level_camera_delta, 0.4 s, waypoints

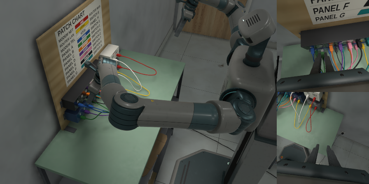R 253 784 1412, -31 95 2, 9 0 100, 34. L -222 893 922, -39 91 15, 34 0 94, 14. Base. Camera 1054, 1 67 74, 100 -2 0

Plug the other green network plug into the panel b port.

R500499499500500501500 L488500503500500500486 B500500500
